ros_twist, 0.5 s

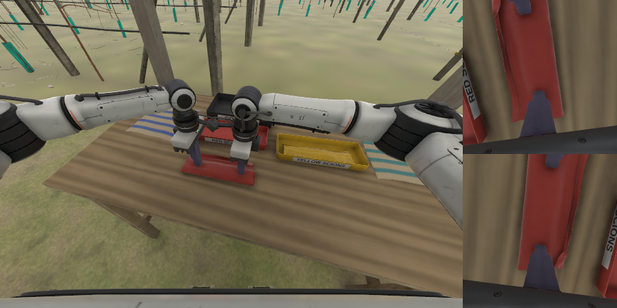R 463 -35 27, 0 0 -100, 97 -24 0, 0. L 500 123 27, 0 0 -100, -97 24 0, 0. Base. Head 0 49. Camera 148 0 472, 66 0 -75, 0 -100 0

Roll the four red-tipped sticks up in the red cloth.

right_twist: {linear: {x: -0.008, y: 0.002, z: -0.002}, angular: {x: 0.00, y: 0.00, z: 0.00}}
right_gripper: {position: 0.000}
left_twist: {linear: {x: -0.008, y: 0.002, z: -0.001}, angular: {x: 0.00, y: 0.00, z: 0.00}}
left_gripper: {position: 0.000}
cmd_vel: {linear: {x: 0.000, y: 0.000}, angular: {z: 0.000}}
head: {pan: 0.00, tilt: 0.00}
